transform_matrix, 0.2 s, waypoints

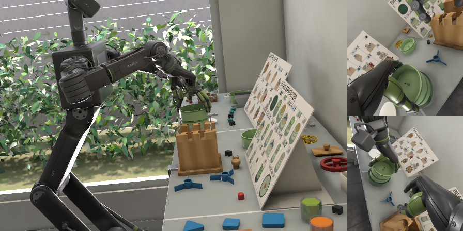R 447 -303 214, 0 1 -100, 76 64 1, 24, tips 15 20 125, 15 74 126, 6 44 74, -10 40 66, -21 39 60. L 467 -133 122, -1 0 -100, -94 35 1, 96, tips 15 16 121, 21 -110 121, 5 -110 124, -12 -106 122, -28 -103 103. Base. Camera 542 -1903 583, -8 96 -26, 99 5 -13
right matrix: -0.645 0.764 0.002 0.447 0.764 0.645 0.007 -0.303 0.004 0.006 -1.000 0.214; gripper: 0.024; thumb: 0.015 0.020 0.125; index: 0.015 0.074 0.126; middle: 0.006 0.044 0.074; ring: -0.010 0.040 0.066; little: -0.021 0.039 0.060
left matrix: -0.348 -0.937 -0.007 0.467 -0.938 0.348 0.004 -0.133 -0.001 0.008 -1.000 0.122; gripper: 0.096; thumb: 0.015 0.016 0.121; index: 0.021 -0.110 0.121; middle: 0.005 -0.110 0.124; ring: -0.012 -0.106 0.122; little: -0.028 -0.103 0.103
base: 0.000 0.000 0.000

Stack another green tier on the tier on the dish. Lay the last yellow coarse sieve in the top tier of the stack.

right matrix: -0.645 0.764 0.002 0.447 0.764 0.645 0.007 -0.302 0.004 0.007 -1.000 0.214; thumb: 0.015 0.019 0.125
left matrix: -0.347 -0.938 -0.008 0.467 -0.938 0.347 0.003 -0.133 0.000 0.009 -1.000 0.117; gripper: 0.095; thumb: 0.013 0.008 0.122; index: 0.020 -0.105 0.123; middle: 0.005 -0.101 0.126; ring: -0.012 -0.103 0.123
